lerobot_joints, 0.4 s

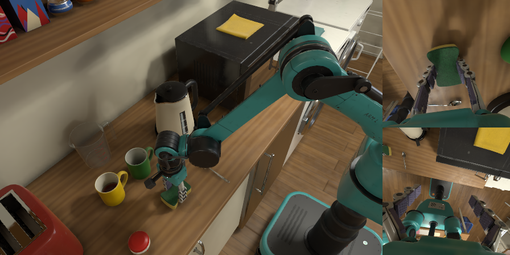R joints -19 11 81 0 90 19, 497 -16 484, 0 0 -100, 0 -100 0, 116. L joints 33 57 142 0 90 57, 535 505 21, 0 1 -100, 100 0 0, 45. Torso joints 297. Camera 180 809 846, 45 -51 -74, -78 -62 -4
{"right_j1.pos": -19.1, "right_j2.pos": 11.0, "right_j3.pos": 81.0, "right_j4.pos": -0.1, "right_j5.pos": 90.0, "right_j6.pos": 19.1, "right_grip.pos": 100, "left_j1.pos": 32.8, "left_j2.pos": 56.9, "left_j3.pos": 142.2, "left_j4.pos": -0.3, "left_j5.pos": 89.6, "left_j6.pos": 56.9, "left_grip.pos": 39, "t1.pos": 297.0}

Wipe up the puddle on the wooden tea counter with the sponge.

{"right_j1.pos": -19.2, "right_j2.pos": 11.0, "right_j3.pos": 81.0, "right_j4.pos": -0.1, "right_j5.pos": 90.0, "right_j6.pos": 19.2, "right_grip.pos": 100, "left_j1.pos": 36.2, "left_j2.pos": 52.7, "left_j3.pos": 149.2, "left_j4.pos": 0.0, "left_j5.pos": 89.9, "left_j6.pos": 53.6, "left_grip.pos": 36, "t1.pos": 296.9}
